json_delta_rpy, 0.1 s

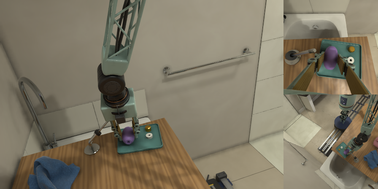R 806 506 43, 33 -7 -94, -19 -98 0, 52. Base. Camera 46 563 638, 86 -16 -48, -26 -96 -14

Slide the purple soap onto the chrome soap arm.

{"arm": {"position": {"x": -0.8, "y": -1.9, "z": 7.1}, "rotation": {"roll": -0.3, "pitch": 0.8, "yaw": 2.4}, "grip": 0.26}}
